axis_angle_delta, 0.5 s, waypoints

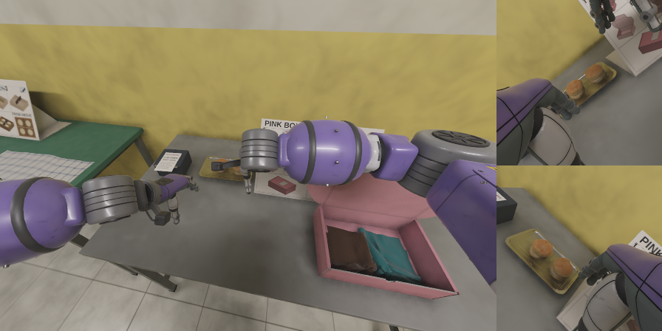R 483 2 194, 5 0 -100, 100 8 5, 93, tips 15 -7 124, 21 101 126, 4 100 125, -13 101 122. L 410 182 155, 8 -2 -100, -96 27 -8, 93, tips 15 7 124, 21 -100 126, 4 -101 126, -13 -101 122. Base. Head 0 45. Camera 138 -1 580, 71 0 -71, 0 -100 0

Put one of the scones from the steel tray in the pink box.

right position: 7.3 4.7 -2.7; rotation: 0.08 -0.50 0.86 4.1; thumb: 0.0 0.0 0.0; index: 0.0 0.0 0.0; middle: 0.0 0.0 0.0; ring: 0.0 0.0 0.0
left position: -0.1 0.7 -0.3; rotation: 0.08 -0.45 -0.89 1.1; gripper: 9.3; thumb: 0.0 0.0 0.1; index: 0.0 0.0 0.0; middle: 0.0 0.0 0.0; ring: 0.0 0.0 0.0
base: 0.0 0.0 0.0
